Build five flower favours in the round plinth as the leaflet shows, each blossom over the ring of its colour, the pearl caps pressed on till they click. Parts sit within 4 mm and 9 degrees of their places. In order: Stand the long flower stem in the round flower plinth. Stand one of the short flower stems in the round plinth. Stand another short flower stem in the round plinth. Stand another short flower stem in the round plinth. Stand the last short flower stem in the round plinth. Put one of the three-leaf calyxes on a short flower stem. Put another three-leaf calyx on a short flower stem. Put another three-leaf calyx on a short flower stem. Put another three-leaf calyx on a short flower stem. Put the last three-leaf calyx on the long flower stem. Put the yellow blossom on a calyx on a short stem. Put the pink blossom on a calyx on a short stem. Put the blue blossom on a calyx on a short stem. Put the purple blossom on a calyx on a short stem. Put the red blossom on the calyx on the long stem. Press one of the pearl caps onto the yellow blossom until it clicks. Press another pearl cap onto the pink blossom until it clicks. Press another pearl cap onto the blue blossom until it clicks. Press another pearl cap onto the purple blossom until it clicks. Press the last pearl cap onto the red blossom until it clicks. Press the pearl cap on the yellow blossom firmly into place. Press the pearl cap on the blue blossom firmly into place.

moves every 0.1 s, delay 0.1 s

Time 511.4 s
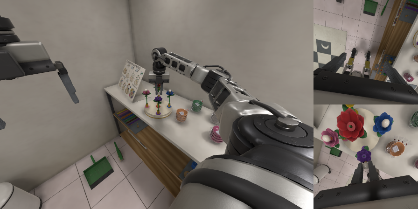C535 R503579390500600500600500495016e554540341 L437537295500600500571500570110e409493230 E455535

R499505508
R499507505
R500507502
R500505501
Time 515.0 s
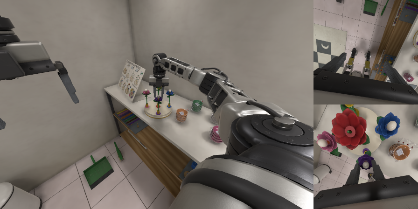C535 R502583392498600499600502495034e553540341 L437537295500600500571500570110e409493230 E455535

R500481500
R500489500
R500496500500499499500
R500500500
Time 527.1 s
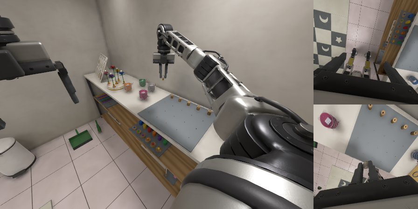C535 R509556399500600500600500490016e544528344 L437537295500600500571500570110e408493231 E455535

B540500501
B545500501
B551500501
B555500501
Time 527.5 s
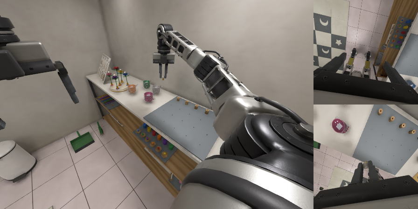C535 R509556399500600500600500490016e543528345 L437537295500600500571500570110e407493232 E455535

B559500501
B562500501
B565500501
B568500501
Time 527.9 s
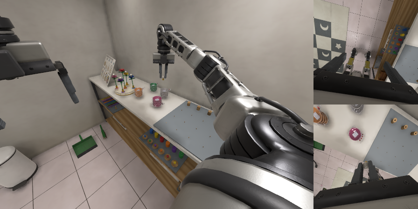C535 R509556399500600500600500490016e543528345 L437537295500600500571500570110e407493232 E455535

B570500502
B571500502
B571500502
B571500501
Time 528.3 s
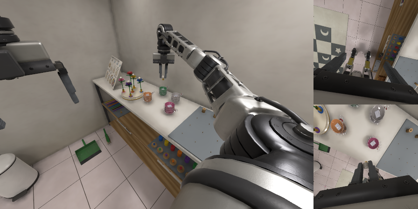C535 R509556399500600500600500490016e543528345 L437537295500600500571500570110e407493232 E455535

B571500501
B570500501
B568501502
B566501502
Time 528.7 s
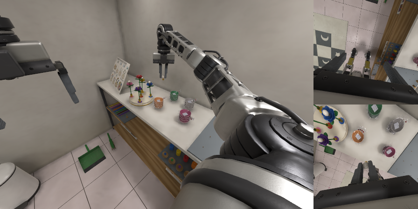C535 R509556398500600500600500490016e543528345 L437537295500600500571500570110e407493232 E455535

B563500501
B559500501
B555500501
B551500501
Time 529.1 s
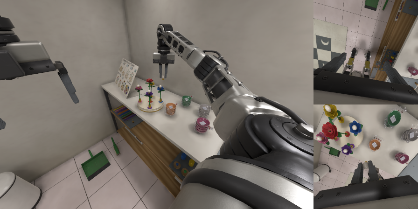C535 R509556398500600500600500490016e544528344 L437537295500600500571500570110e407493231 E455535

B546500501
B541500501
B536500501
B530500501
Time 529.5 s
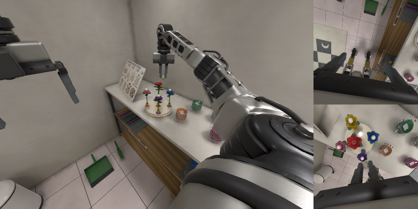C535 R509556398500600500600500490017e545528344 L437537295500600500571500570110e408493231 E455535

B523500500
B516500500
B510500500
hold
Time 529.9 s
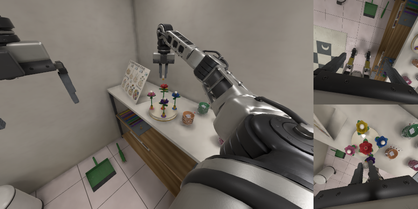C535 R509556398500600500600500490017e546528343 L437537295500600500571500570110e409493230 E455535

hold
hold
hold
hold
